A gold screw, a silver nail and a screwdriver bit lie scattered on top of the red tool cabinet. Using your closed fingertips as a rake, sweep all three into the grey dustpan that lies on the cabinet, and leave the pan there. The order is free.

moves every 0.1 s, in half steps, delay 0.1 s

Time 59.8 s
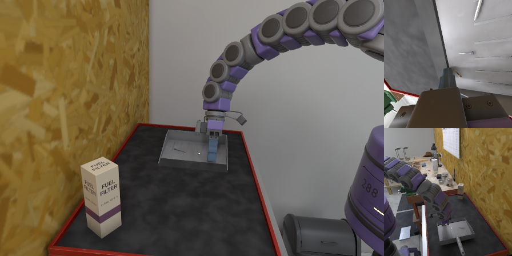C523 R520605428496593462508538592000e560503431

R504500507
R505500509
R505498513
R504496516
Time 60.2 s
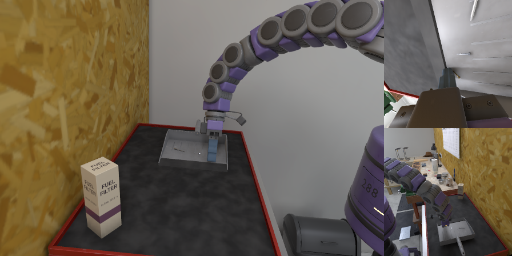C523 R521605429496593462508538592000e559505431

R504496520
R504498523
R502496524
R503496521
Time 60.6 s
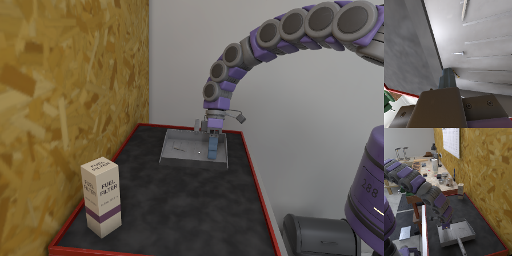C523 R521605434496593462508538592000e560506433

R503498514
R505498509502502499500
R503496501511502499500
R503496494520500498500
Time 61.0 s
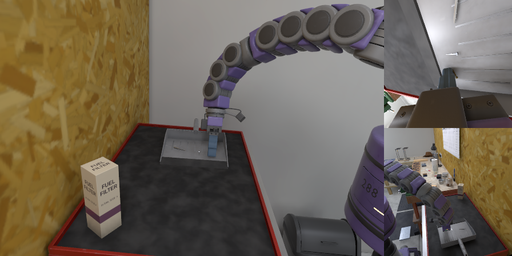C523 R522605438496593464509536593000e560507435

R502494487528498496500
R502494487534500495500
R502494487535500497500
R501492493531500499500
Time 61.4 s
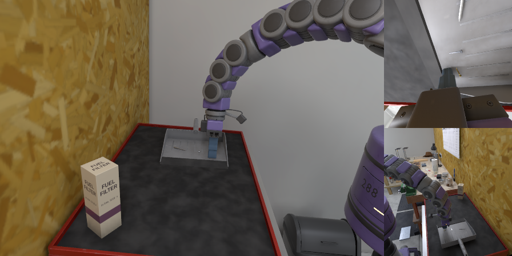C523 R521605436499599485510515598000e559500428

R502496495522500499500
R501496497513498499500
R501498497
hold
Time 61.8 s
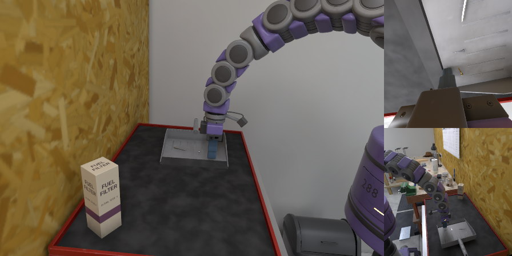C523 R521605435500600499509501600000e558496422

R502496499
hold
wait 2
R504496495
hold
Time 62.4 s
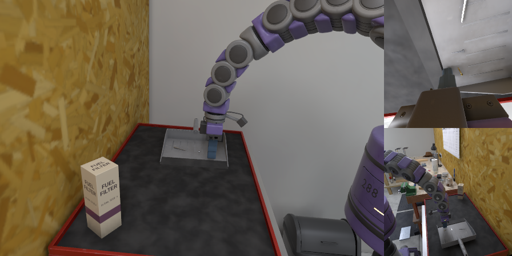C523 R521605435500600499509501600000e558496422

hold
hold
R504502503501494502500
R504506507501488502500
R503506505
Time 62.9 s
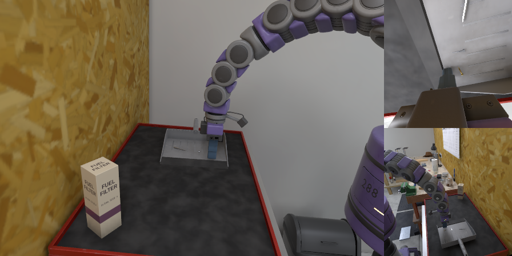C523 R521605435500600500507500600000e558496423

R501504502
hold
R504502498
R502502495
